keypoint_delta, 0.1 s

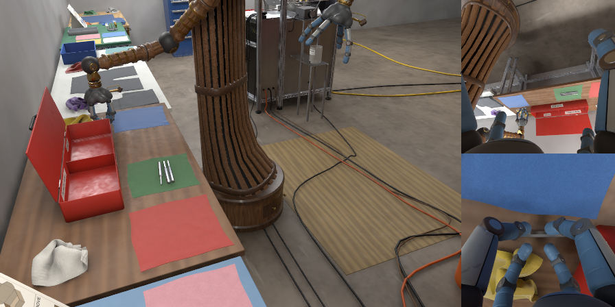R -667 715 1582, 0 100 0, -32 0 -95, 39, tips 0 -29 179, 29 0 179, 0 29 179, -29 0 179. L 373 358 1444, -34 94 -1, 69 25 -68, 195, tips 0 110 179, 146 0 157, 0 -110 179, -146 0 157. Base. Camera 1599, -2 51 86, 100 3 0

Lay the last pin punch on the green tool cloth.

R500502500498501495501501504t500500500i499500500m500500500r500500500 L500500500t500500500i500500501
